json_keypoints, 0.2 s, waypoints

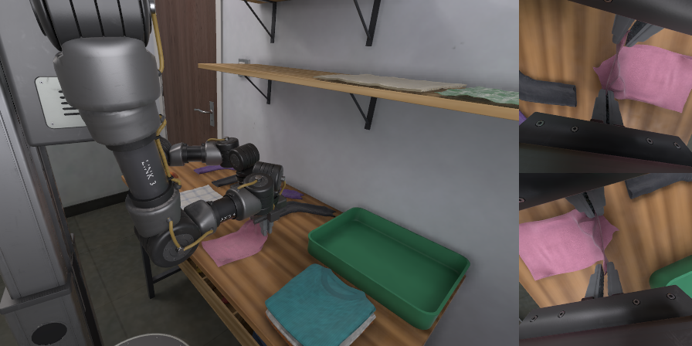R 446 -75 72, 14 14 -98, 99 2 14, 8. L 450 20 74, 15 -9 -99, -99 -1 -15, 2. Base. Camera 57 -663 585, 47 78 -41, 87 -49 5
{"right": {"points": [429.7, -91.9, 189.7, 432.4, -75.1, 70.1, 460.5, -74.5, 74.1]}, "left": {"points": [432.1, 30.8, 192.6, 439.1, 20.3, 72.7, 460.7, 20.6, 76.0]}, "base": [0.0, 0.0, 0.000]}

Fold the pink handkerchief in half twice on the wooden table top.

{"right": {"points": [450.1, -92.6, 180.2, 450.2, -75.8, 60.7, 474.2, -75.4, 63.3]}, "left": {"points": [451.9, 31.7, 182.5, 455.0, 21.0, 62.6, 474.9, 21.3, 64.7]}}
